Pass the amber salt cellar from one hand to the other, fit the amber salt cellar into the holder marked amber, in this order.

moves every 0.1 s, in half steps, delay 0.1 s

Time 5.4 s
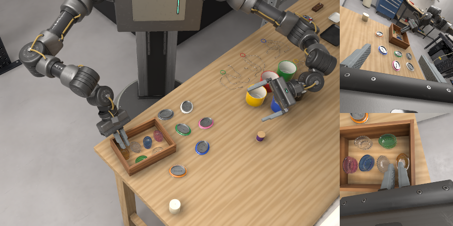C553 R472803439538582458426500433009e392750498 L587766463408524468462467586110e646757550

R508522493
R504510495
R501504498
hold
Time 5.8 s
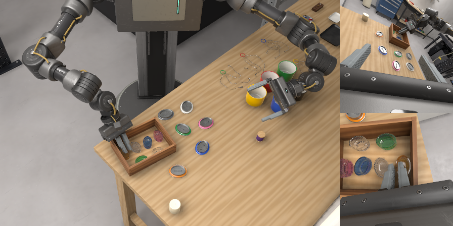C553 R473806438538582458426500433009e393752498 L587766463408524468462467586110e646757550

R499500502500500500491
hold
hold
hold
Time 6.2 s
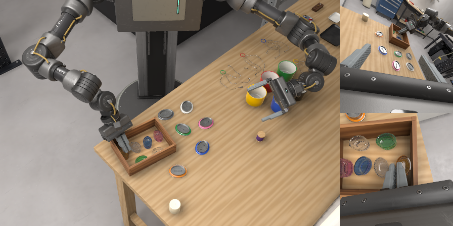C553 R473806438538582458426500433004e393752498 L587767463408524468462467586110e646757550

hold
hold
R500484500 L482492494498506496486
R499468502 L461486485495512491471
R496448502 L435476472491520485500
